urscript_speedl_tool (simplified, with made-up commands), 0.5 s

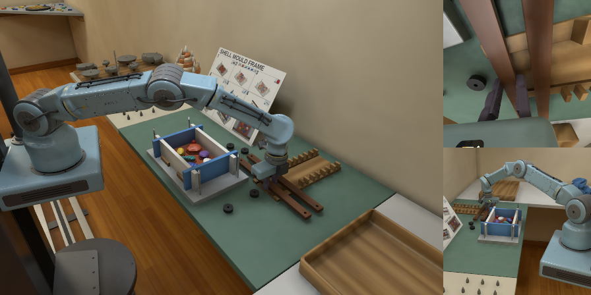R 163 632 769, 0 100 1, 84 0 54, 23. Base. Camera 657, 0 55 84, 100 0 0

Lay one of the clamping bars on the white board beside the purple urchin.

speedl(in_tool([0.088, -0.024, -0.148, 0.01, -0.02, -0.02]), a=5)
rq_move(255)
set_base([0.000, 0.000, 0.000])
